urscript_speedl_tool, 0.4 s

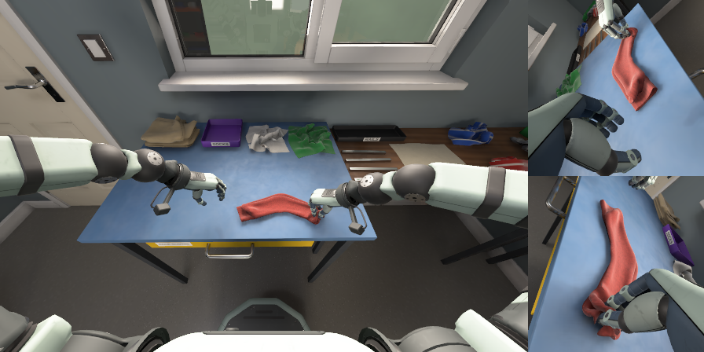R 165 489 273, 3 100 -3, -83 4 55, 0, tips 12 32 106, 18 44 106, 4 43 105, -10 38 102. L -154 440 291, 0 100 1, -91 1 -43, 36, tips 13 -15 104, 18 -64 105, 3 -63 105, -11 -64 102. Base. Head 0 49. Camera 1328, 0 75 66, 100 0 0

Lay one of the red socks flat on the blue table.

speedl(in_tool([0.000, 0.011, -0.035, 0.57, 0.01, -0.03]), a=5) # right
rq_move(255) # right
set_thumb([0.000, 0.000, 0.000]) # right
set_index([0.000, 0.000, 0.000]) # right
set_middle([0.000, 0.000, 0.000]) # right
set_ring([0.000, 0.000, 0.000]) # right
speedl(in_tool([0.000, 0.000, 0.000, 0.00, 0.00, 0.00]), a=5) # left
rq_move(143) # left
set_thumb([0.000, 0.000, 0.000]) # left
set_index([0.000, 0.000, 0.000]) # left
set_middle([0.000, 0.000, 0.000]) # left
set_ring([0.000, 0.000, 0.000]) # left
set_base([0.000, 0.000, 0.000])
set_head([0.00, 0.00])
